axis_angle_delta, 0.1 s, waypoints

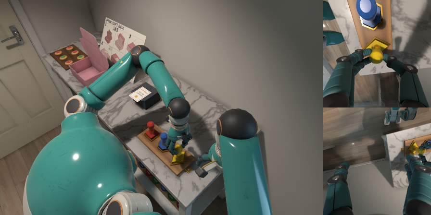R 330 -299 1141, 0 0 -100, 0 100 0, 126, tips 0 -75 146, 12 74 147, -12 74 147. L 362 -59 965, 0 0 -100, 100 -3 0, 22, tips 0 20 145, 12 -19 146, -12 -20 147. Base. Camera 89 -449 1702, 33 61 -72, 85 -52 -6

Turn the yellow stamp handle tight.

right position: 0.0 -0.1 0.0; index: 0.0 0.0 0.0; middle: 0.0 0.0 0.0
left position: 0.0 0.0 -0.2; rotation: 0.00 0.00 -1.00 26.0; gripper: 0.8; thumb: 0.0 -1.5 -0.6; index: 0.0 1.1 -0.4; middle: 0.0 1.4 -0.5
base: 0.0 0.0 0.0
